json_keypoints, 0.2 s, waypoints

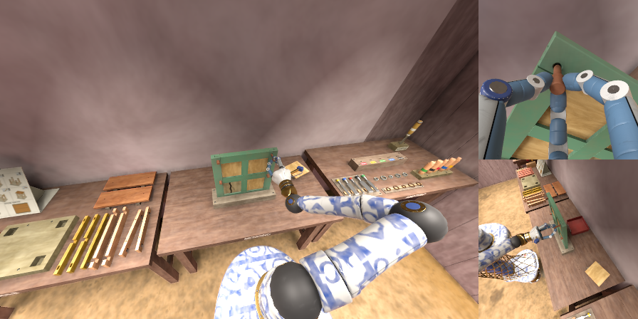R 575 -143 376, 100 1 2, 2 -1 -100, 9, tips 0 -14 145, 11 7 145, -9 5 144. Base. Head -10 43. Camera 22 136 936, 72 -13 -68, -18 -98 0
{"arm": {"points": [454.7, -143.6, 373.8, 574.3, -142.9, 390.7, 574.9, -143.1, 361.7], "thumb": [0.0, -14.5, 145.5], "index": [11.0, 7.0, 145.2], "middle": [-8.6, 5.1, 144.1]}, "base": [0.0, 0.0, 0.000], "head": [-0.178, 0.750]}

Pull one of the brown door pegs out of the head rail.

{"arm": {"points": [449.2, -144.3, 374.6, 568.7, -143.4, 403.6, 569.7, -143.8, 350.4], "thumb": [0.0, 17.5, 122.5], "index": [-24.0, -15.9, 110.2], "middle": [24.3, -13.8, 111.2]}, "base": [-0.1, 0.0, 0.000]}
